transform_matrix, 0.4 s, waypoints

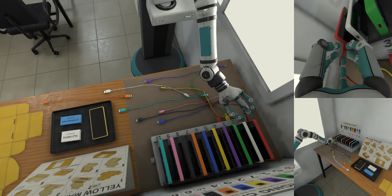R 866 179 925, 86 46 -23, -31 12 -94, 33, tips 0 -27 147, 24 -8 146, 16 18 146, -14 19 146, -21 -7 147. Base. Camera 977 -293 1599, -38 6 -92, 20 98 -2
matrix: 0.403 -0.312 0.861 0.866 -0.881 0.122 0.457 0.179 -0.248 -0.942 -0.226 0.925; gripper: 0.033; thumb: 0.000 -0.027 0.147; index: 0.024 -0.008 0.146; middle: 0.016 0.018 0.146; ring: -0.014 0.019 0.146; little: -0.021 -0.007 0.147
base: 0.000 0.000 0.000

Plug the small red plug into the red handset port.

matrix: 0.404 -0.312 0.860 0.859 -0.881 0.122 0.458 0.164 -0.247 -0.942 -0.226 0.925; gripper: 0.041; thumb: 0.000 -0.026 0.147; middle: 0.015 0.021 0.146; ring: -0.021 0.027 0.145; little: -0.024 -0.008 0.147
base: 0.000 0.000 0.001
